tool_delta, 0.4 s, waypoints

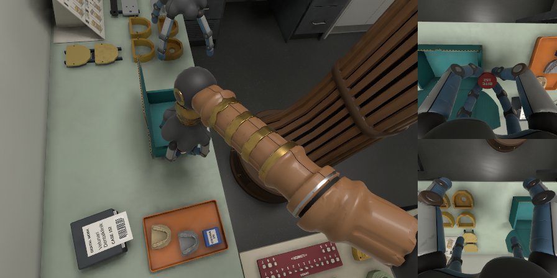R -16 591 626, 0 100 0, -54 0 -84, 195, tips 0 -110 179, 110 0 179, 0 109 179, -110 0 179. L 3 660 263, -7 100 -1, 84 5 -53, 34, tips 0 27 178, 27 1 178, 0 -27 178, -27 1 178. Base. Camera 1624, 11 91 40, 99 -12 0

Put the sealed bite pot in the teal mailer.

R500500500500500500499t500500500i500500500m500500500r500500500 L609376507501498501485t500487494i482500491m501519490r518500491 B500500500
